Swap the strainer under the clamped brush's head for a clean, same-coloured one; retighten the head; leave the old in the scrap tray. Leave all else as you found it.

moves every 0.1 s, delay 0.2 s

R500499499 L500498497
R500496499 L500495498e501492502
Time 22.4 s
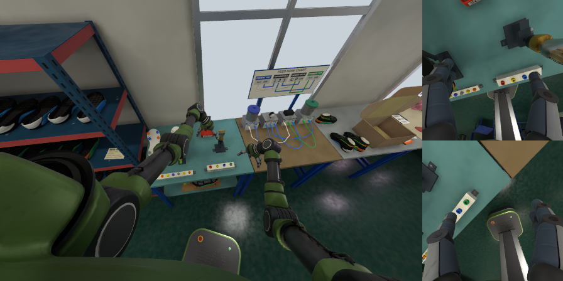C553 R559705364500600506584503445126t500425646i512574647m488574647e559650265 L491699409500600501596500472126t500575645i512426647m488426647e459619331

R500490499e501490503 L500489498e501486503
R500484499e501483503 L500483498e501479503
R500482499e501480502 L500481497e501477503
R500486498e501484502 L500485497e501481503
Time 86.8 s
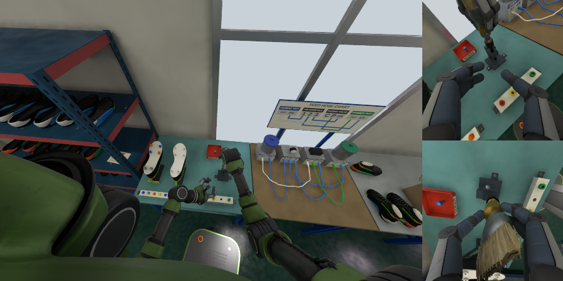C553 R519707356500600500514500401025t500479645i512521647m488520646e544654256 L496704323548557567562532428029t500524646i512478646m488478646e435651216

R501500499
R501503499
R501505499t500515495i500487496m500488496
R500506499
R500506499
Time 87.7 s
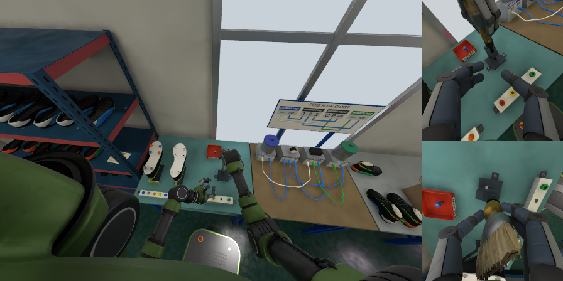C553 R519710356500600500514500401025t500479645i512521647m488520646e544654255 L496705323548557567562532428029t500524646i512478646m488478646e435651216

R501505499
R501505499
R500504499
R500499499
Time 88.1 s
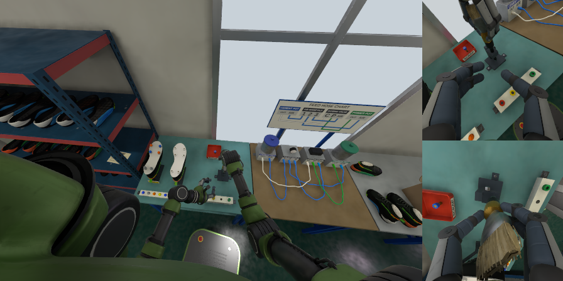C553 R519713356500600500514500401025t500479645i512521647m488520646e544654255 L496705323548557567562532428029t500524646i512478646m488478646e435651216

hold
hold
hold
hold
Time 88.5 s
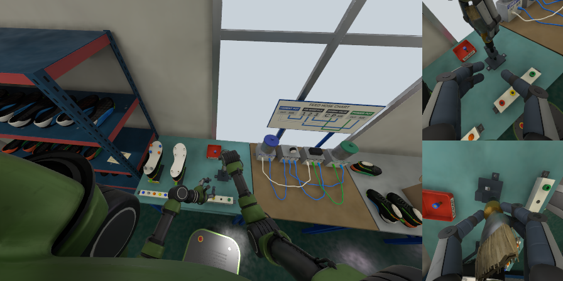C553 R519713357500600500514500401025t500479645i512521647m488520646e544654256 L496705323548557567562532428029t500524646i512478646m488478646e435651217

hold
R501500498500521500500
R501500498500543500500
R501500498500559500500
R501500498501565500500
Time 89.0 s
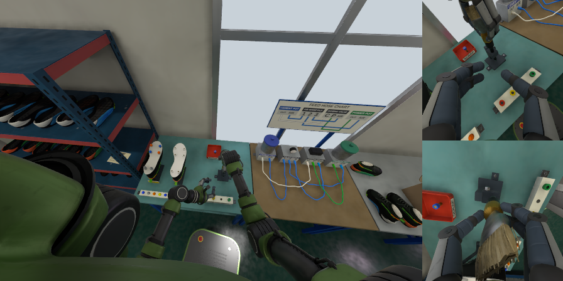C553 R519713356500600500508500400025t500479645i512521647m488520646e544654256 L496705323548557567562532428029t500524646i512478646m488478646e435651216

R501500498501568500500
R501500498501569499500
R501500498500569499500
R500500498500569499500
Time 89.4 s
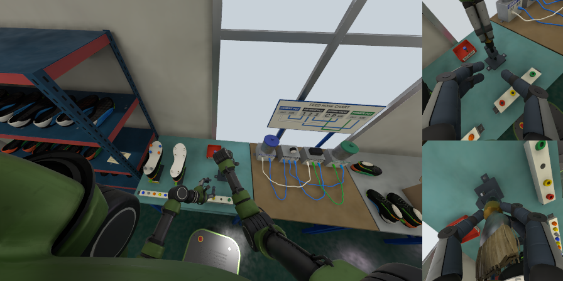C553 R519713356499600499440499420025t500478645i512521647m488520646e539651261 L496705322548557567562532428029t500524646i512478646m488478646e435651216

R500500498500569499500
R500500498499568499500
R500500498499568499500
R500500498499568500500
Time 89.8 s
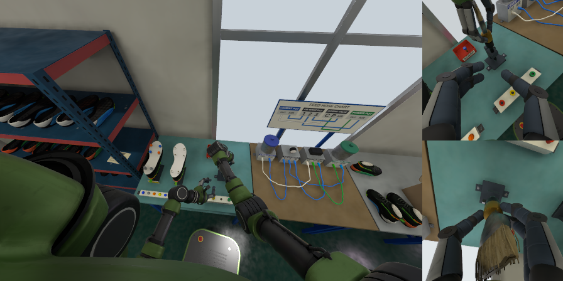C553 R520713356499600500402499478025t500478645i512521647m488520646e534644274 L496705322548557567562532428029t500524646i512478646m488478646e435651216

R499500498499568500500
R499500498499568500500
R499500498499569500500
R499500498499569501500
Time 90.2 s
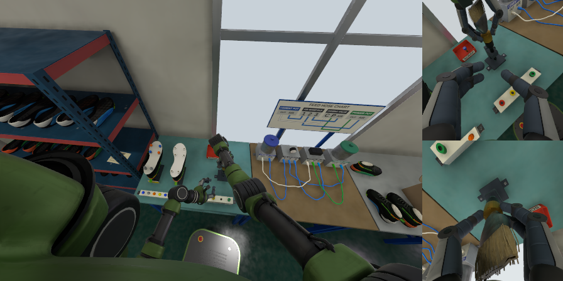C553 R520713356500600501423499563025t500478645i512520646m488520646e532632288 L496705323548557567562532428029t500524646i512478646m488478646e435651216

R499500498499569501500
R499500499500569501500
R499500499500568501500
R499500499500568501500
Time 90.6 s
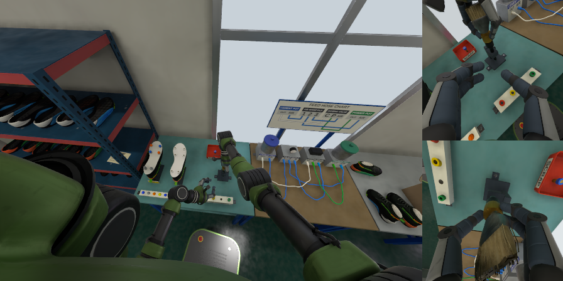C553 R520713356501600500493500600025t500478645i512520646m488520646e536627294 L496705323548557567562532428029t500524646i512478646m488478646e435651216

R499500500500569502500
R499500500501569502500
R499500500501569502500
R499500500501569501500
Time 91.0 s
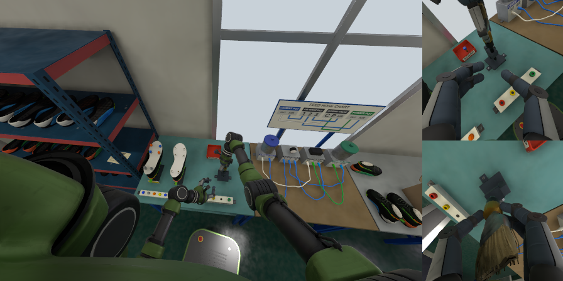C553 R519713356501600500567499574025t500478645i512520646m488520646e543637286 L496704323548557567562532428029t500524646i512478646m488478646e435651216

R500500500501569501500
R500500500501569501500
R500500500501569501500
R500500500501568501500
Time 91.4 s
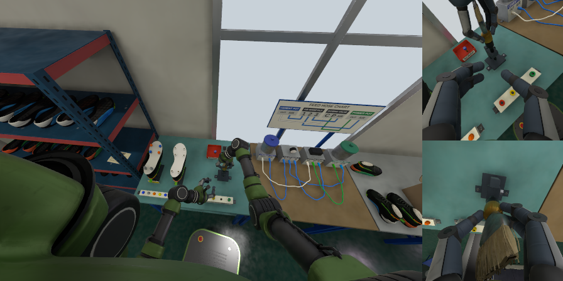C553 R519713356501600499600499503025t500478645i512520646m488520646e547647272 L496704323548557567562532428029t500524646i512478646m488478646e435651217

R501500500502567501500
R501500500502565500500
R500500500503548500500
R500500500502527500500
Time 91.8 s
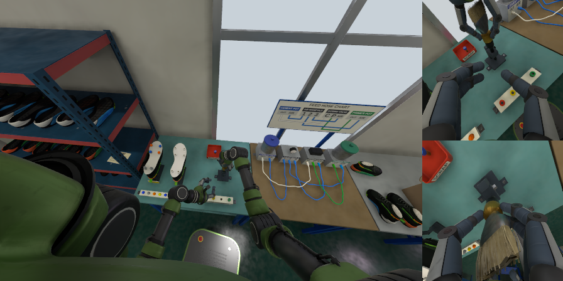C553 R519713356500600498571498430025t500478645i512520646m488520646e547653260 L496705323548557567562532428029t500524646i512478646m488478646e436651217

hold
hold
R501500499501501500500
hold
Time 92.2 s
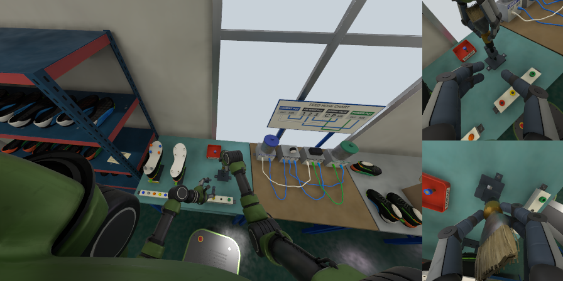C553 R519713357500600500536500407025t500478645i512521646m488520646e546654256 L496704323548557567562532428029t500524646i512478646m488478646e435651217

hold
R501499499500498500500t500509497i500493498m500493498
R501499499500495500500t500502500i500499500m500499500
R501499499500494500500t500499500i500501500m500501500
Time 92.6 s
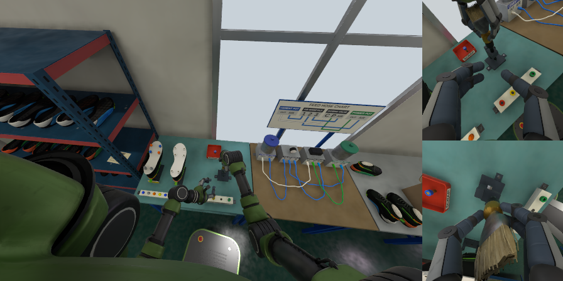C553 R519713356500600500535500406025t500478645i512521646m488520646e546655256 L496705323548557567562532428029t500524646i512478646m488478646e436651217

R500499499500494500500t500498500i500502500m500502500
R500498499500489500500t500497500i500503500m500504500
R500498499500481500500t500494500i500507500m500506500
R500498499500464500500t500494500m500507500
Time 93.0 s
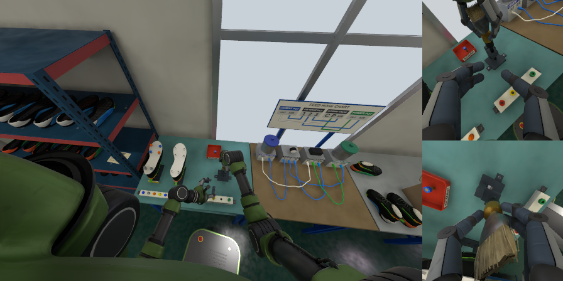C553 R519713356500600500540500408028t500477645i512522647m488521646e546654256 L496705323548557567562532428029t500524646i512478646m488478646e436651216

R500499498500449500500m500505500
R500499499500437501500
R499498500500432501500
R500498500500430501500
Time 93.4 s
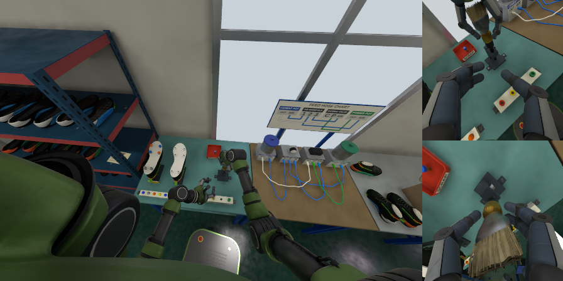C553 R519713356501600499570499429041t500470645i512529647m488528646e547653259 L496705323548557567562532428029t500524646i512478646m488478646e435651216

R500498500500430501500
R500498499500430501500
R499498499500430501500
R499498498499429501500
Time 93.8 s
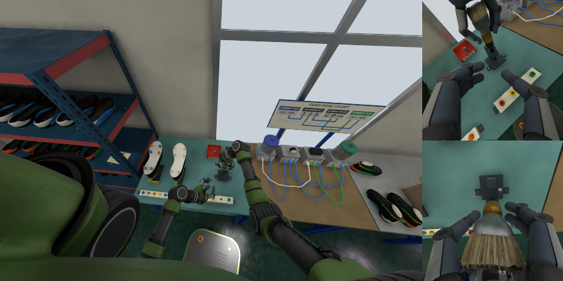C553 R519713356501600500600499503043t500470645i512529647m488529646e547648271 L496705323548557567562532428029t500524646i512478646m488478646e435651216

R499498498499429501500
R500498498499430500500
R500499498499430500500
R500499499499430500500
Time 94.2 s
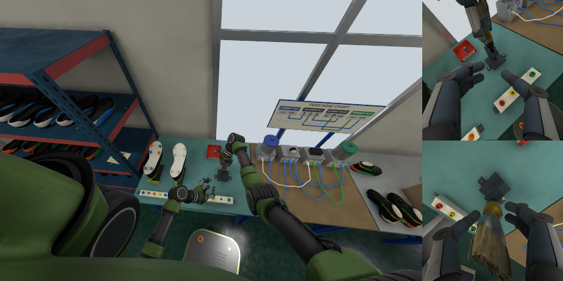C553 R519713356500600501565499576043t500470645i512529647m488529646e543637286 L496705322548557567562532428029t500524646i512478646m488478646e435651216

R500499499499430500500
R500498498499430500500
R500498497500430500500
R501498497500430499500
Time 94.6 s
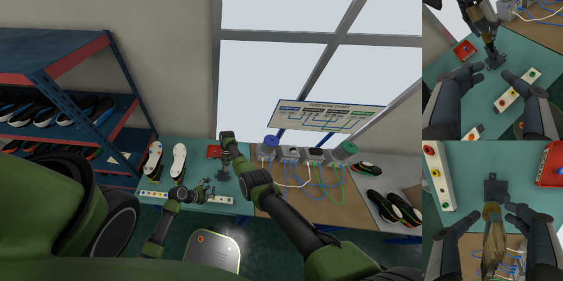C553 R519713356500600500487500599043t500470645i512529647m488529646e536627294 L496705322548557567562532428029t500524646i512478646m488478646e435651216

R501499497500430499500
R502499498500430499500
R502499498500429499500
R502499498500429499500
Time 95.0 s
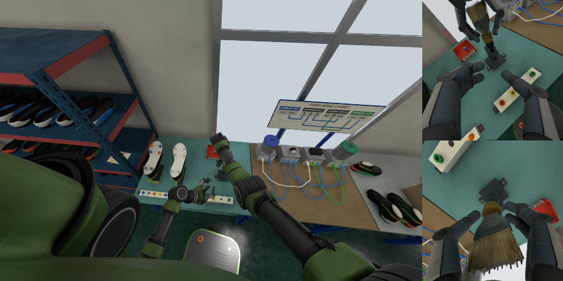C553 R519713356499600500425499566043t500470645i512529647m488529646e532633287 L496705322548557567562532428029t500524646i512478646m488478646e436651216

R501499498501430499500
R501499498501430499500
R501499498501430499500
R501499498501430500500
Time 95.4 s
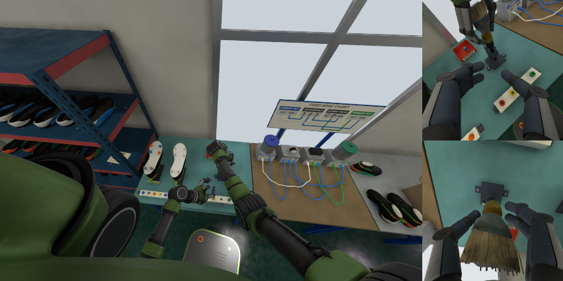C553 R519713356499600499403499477043t500470645i512529647m488529646e534645273 L496705322548557567562532428029t500524646i512478646m488478646e436651216

R501499499501430500500
R501499500501432500500
R501499500502435500500
R501499501502451500500
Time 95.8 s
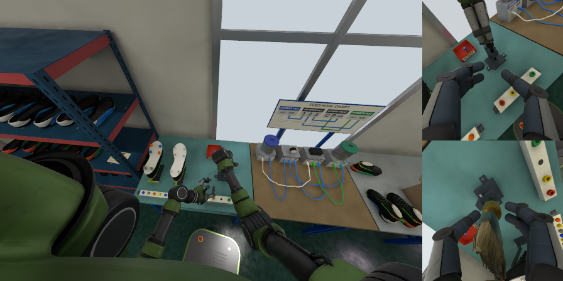C553 R519713356500600499452499413043t500470645i512529647m488529646e540652260 L496705323548557567562532428029t500524646i512478646m488478646e435651216

R501499501502471500500
hold
hold
hold
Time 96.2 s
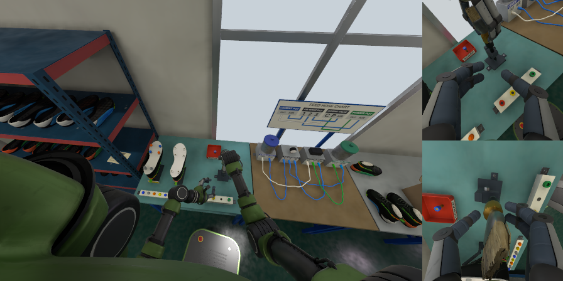C553 R519713356500600500511500401043t500470645i512529647m488529646e544654256 L496705323548557567562532428029t500524646i512478646m488478646e435651216

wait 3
R501500498
hold
hold
R500499498
hold
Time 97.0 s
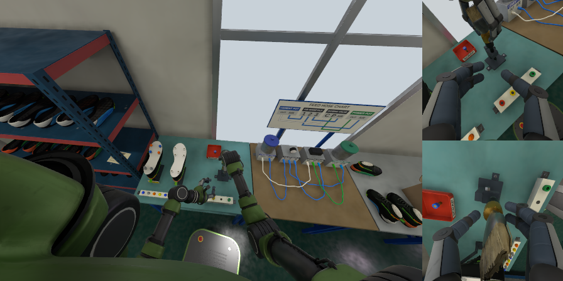C553 R519713356500600500514500401043t500470645i512529647m488529646e544654255 L496705323548557567562532428029t500524646i512478646m488478646e435651216

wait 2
R500499499500503500500t500505500i500494500m500496500
R500499500500505500500
R500499500500505500500t500505500m500496500
R500499500500505500500t500505500i500494500m500496500
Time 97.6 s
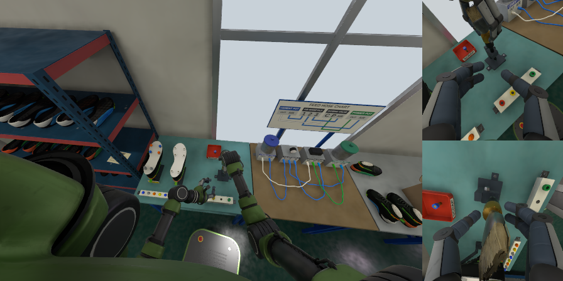C553 R519713356500600500513500401039t500472645i512527647m488528646e544655255 L496705323548557567562532428029t500524646i512478646m488478646e435651216

R500499499500504500500t500505500i500494500m500496500
R500499499500505500500t500505500i500494500m500496500
R500499499500509500500t500499500i500499499m500496500
R500499499500517500500t500499500i500500499m500496500
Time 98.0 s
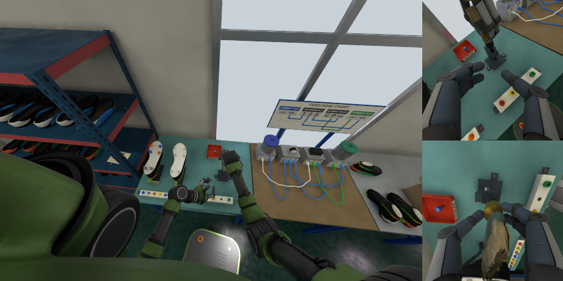C553 R519713356500600500507500400029t500477646i512522647m488523646e544654256 L496705323548557567562532428029t500524646i512478646m488478646e435651216

R500500498500535500500t500504499i500495499m500499500
R501500499500552500500t500511497i500491498m500495499
R501500499500564500500t500514495i500489497m500493497
R501499499501569500500t500512496i500492498m500494498
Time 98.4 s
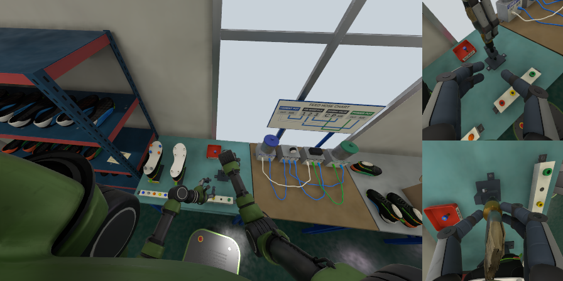C553 R519713356500600499480499402028t500476646i512520647m488521647e543654257 L496705323548557567562532428029t500524646i512478646m488478646e435651216

R500499499501571499500t500513496i500491497m500494498
R500499499501571499500t500514496i500490497m500493498
R500499499500571499500t500516494i500488496m500491497
R500499498500570499500t500517494i500487496m500490497
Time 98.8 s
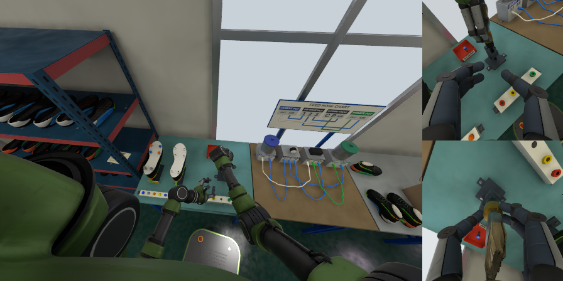C553 R520713356499600500415499447025t500478645i512520647m488520646e537650265 L496705322548557567562532428029t500524646i512478646m488478646e435651216

R500499498499570500500
R500499498499570500500
R500499498499571500500
R500499499499571500500
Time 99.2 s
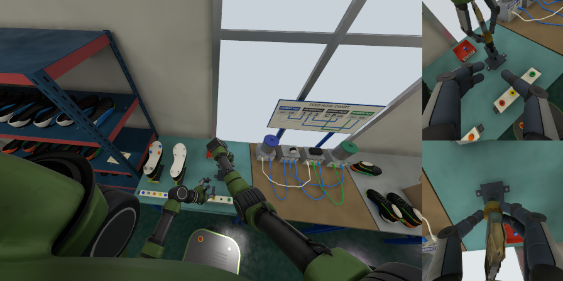C553 R520713356500600501401500517025t500478645i512520647m488520646e532640279 L496705323548557567562532428029t500524646i512478646m488478646e435651216

R500499499499571500500
R499499499499570501500
R499499499499571501500
R499499499500571502500
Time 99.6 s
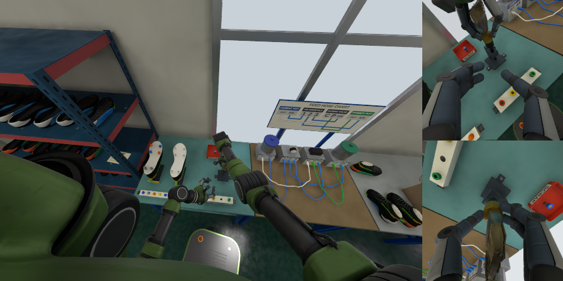C553 R520713356501600501456500590025t500478645i512520647m488520646e533628292 L496705323548557567562532428029t500524646i512478646m488478646e435651216

R500499499500571502500
R500499499500571502500
R500499499500571502500
R499499499500571502500
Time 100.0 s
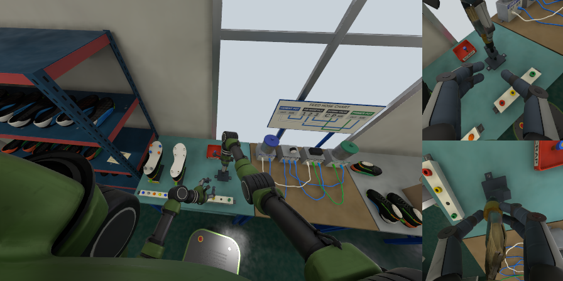C553 R519713356501600500536499593025t500478645i512520647m488520646e539631292 L496705322548557567562532428029t500524646i512478646m488478646e435651216

R499499500501571502500
R500499500501571502500
R500499500501571501500
R500499500501571501500
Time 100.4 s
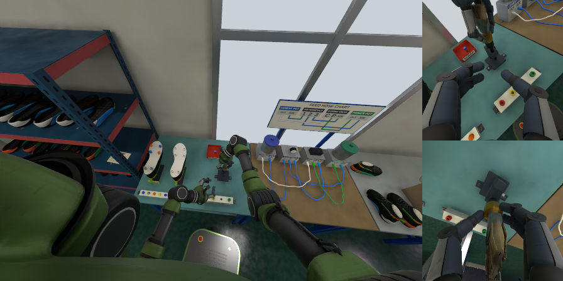C553 R519713356502600500593499536025t500478645i512520647m488520646e546642280 L496705322548557567562532428029t500524646i512478646m488478646e435651216

R500499500502571501500
R500499499502571501500
R501499499502569501500
R500499499502565501500
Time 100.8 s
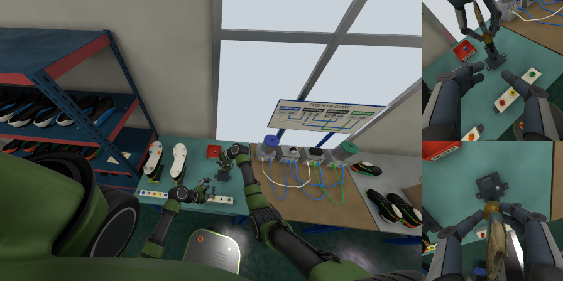C553 R519713356502600498593498464025t500478645i512520647m488520646e547651265 L496705322548557567562532428029t500524646i512478646m488478646e436651216

R500498500503548501500
R500498500503527501500
hold
Rt500513496i500490497m500493498
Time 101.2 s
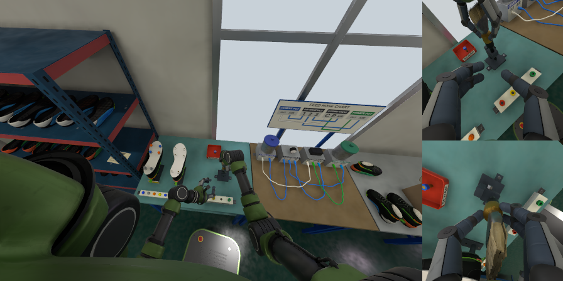C553 R519713356500600499540499408025t500478645i512520647m488520646e546654256 L496705322548557567562532428029t500524646i512478646m488478646e436651216

Rt500512496i500491497m500494498
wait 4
R500498500500500500500
hold
hold
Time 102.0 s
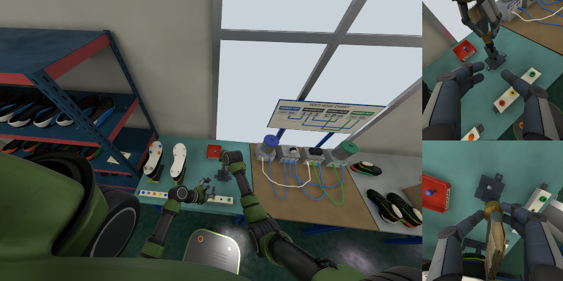C553 R519713356500600500535500406025t500478645i512520647m488521646e546654256 L496705323548557567562532428029t500524646i512478646m488478646e435651216

R500498499500498500500t500509497i500491498
R500498499501496500500t500504499i500496499m500497499
R500498499501495500500t500499500i500501500m500501500
R500498499500493500500t500498500i500502500m500502500
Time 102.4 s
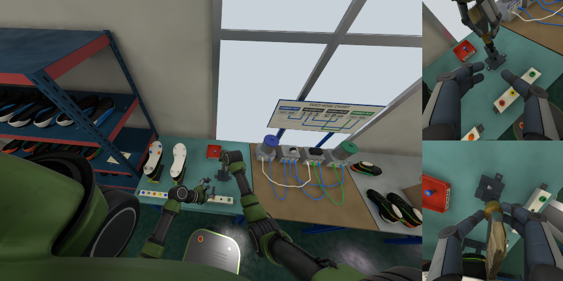C553 R519713356500600500536500407026t500478645i512521647m488521646e545654256 L496705323548557567562532428029t500524646i512478646m488478646e435651216

R500498499500488500500t500497500i500503500m500503500
R500499499500480500500t500496500i500503500m500504500
R501500498500464500500t500494500i500506499m500507500
R500500498500449500500m500505500
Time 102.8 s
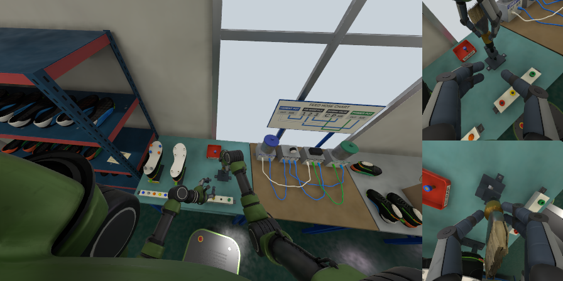C553 R519713357500600500544500410030t500476645i512524647m488523646e546654256 L496704323548557567562532428029t500524646i512478646m488478646e435651216

R500499499500438501500m500503500
R499498500500432501500t500498500
R500498500500430501500
R500498500500430501500
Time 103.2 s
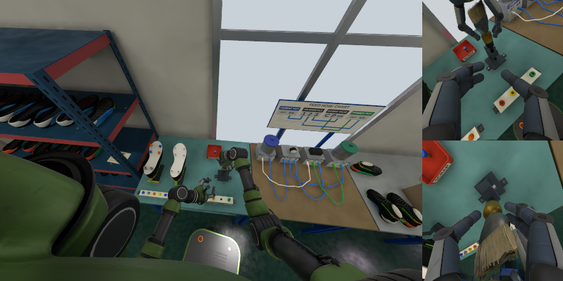C553 R519713356501600499583499444041t500471645i512529647m488529647e547652261 L496705323548557567562532428029t500524646i512478646m488478646e435651216

R500499499500430501500
R499499499500430501500
R499498498499430501500
R499498498499430501500
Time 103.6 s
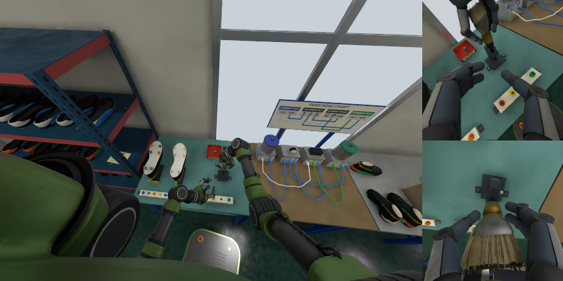C553 R519713356501600500597499523043t500470645i512530646m488529647e546645275 L496705322548557567562532428029t500524646i512478646m488478646e435651216

R500498498499430500500
R500498498499430500500
R500498498499430500500
R500498498499429500500
